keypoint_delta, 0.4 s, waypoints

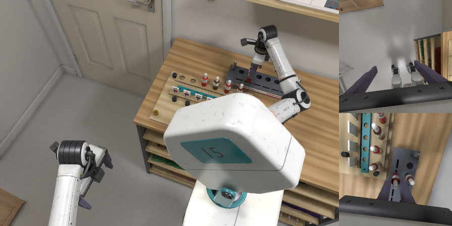R 400 1068 858, 0 100 0, 35 0 94, 26. L -226 866 252, 0 100 0, 37 0 93, 128. Base. Camera 1172, 0 86 51, 100 0 0

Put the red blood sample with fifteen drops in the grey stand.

R590503497509499525491499477 L500500500500500500500500500 B500500500
